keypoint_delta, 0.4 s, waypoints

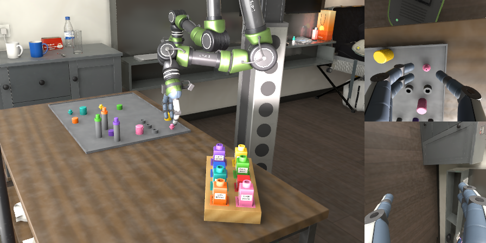R -65 454 2176, -33 77 54, -40 -63 66, 126, tips 0 -75 146, 12 74 147, -12 74 147. L -29 523 1390, -2 100 5, 37 6 -93, 43, tips 0 30 146, 12 -30 147, -12 -29 147. Base. Camera 574, 1 36 93, 100 -2 0

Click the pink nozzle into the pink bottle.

R500500500 L500516498496500511505502489t500494500i500507500m500505500 B500500500
